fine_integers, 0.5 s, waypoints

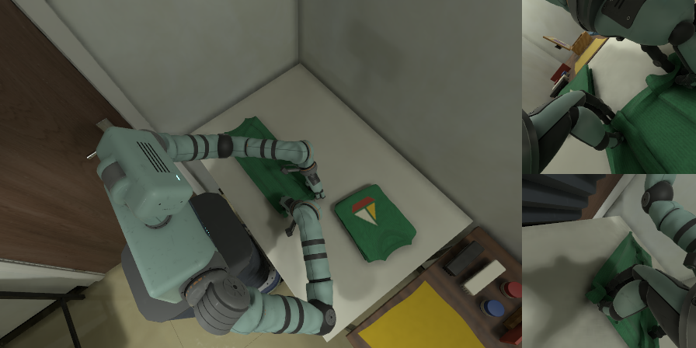R 356 -43 794, 0 0 -100, -5 100 0, 9, tips 13 31 102, 17 51 103, 4 54 103. L 478 -45 795, 0 0 -100, -5 100 0, 24, tips 12 -19 104, 18 -57 105, 3 -56 104. Base. Camera 207 -332 1859, 12 40 -91, 84 -53 -12
35650,-4316,79377,729,-31392,35,895,1344,3123,10179,1712,5141,10343,366,5415,10340,47773,-4458,79473,-809,31394,-75,2450,1210,-1937,10427,1766,-5662,10489,311,-5630,10450,0,0,0

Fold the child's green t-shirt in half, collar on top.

35734,-4417,79132,722,-31376,62,0,1872,6529,8039,1657,2577,9101,412,3844,9816,47835,-4410,79063,-813,31419,-36,0,1957,-6900,7485,1647,-2191,8733,411,-3655,9637,13,4,0
